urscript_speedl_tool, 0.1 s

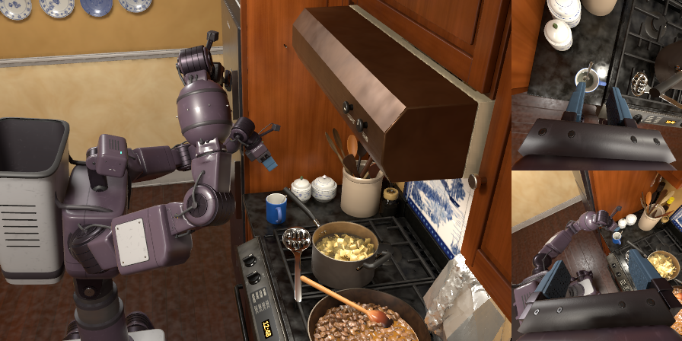R -129 530 1391, 12 61 78, 99 -1 -14, 94. L 44 974 1725, 56 83 4, 22 -11 -97, 36. Camera 2139, 0 50 86, 100 1 0

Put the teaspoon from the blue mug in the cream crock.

speedl(in_tool([0.000, 0.000, 0.000, 0.00, 0.00, 0.00]), a=5) # right
rq_move(0) # right
speedl(in_tool([-0.031, -0.013, 0.053, 0.24, -0.15, 0.06]), a=5) # left
rq_move(157) # left
